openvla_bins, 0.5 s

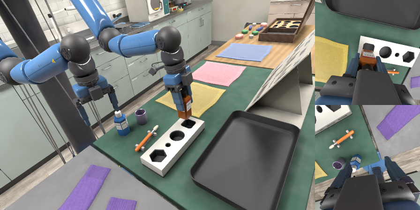R -187 30 632, 15 82 56, -79 44 -43, 94. L 95 -6 662, 28 85 45, -62 52 -59, 44. Base. Camera 507, -15 -82 -56

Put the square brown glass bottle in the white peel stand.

128 128 128 128 128 128 255 136 138 126 128 131 130 92 128 128 128
